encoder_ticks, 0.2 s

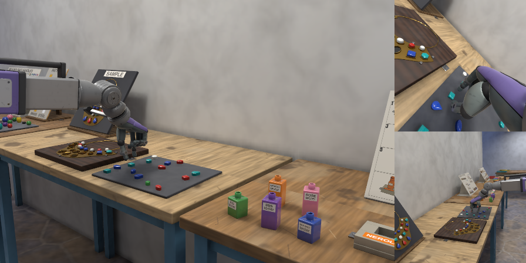R joints 12 84 114 12 -48 -19, 740 -109 50, 1 0 -100, 100 3 1, 11, tips 15 27 122, 16 68 123, 6 36 87, -9 32 78, -18 32 70. Torso joints 589. Base. Camera -114 -869 363, 84 51 -21, 52 -86 0
2190,3008,114,2181,1497,1829,11,15,27,122,16,68,123,6,36,87,-9,32,78,-18,32,70,589,0,0,2048

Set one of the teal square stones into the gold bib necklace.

2187,3004,113,2171,1502,1846,10,15,27,122,16,68,124,6,36,87,-9,32,78,-18,32,71,589,0,0,2048
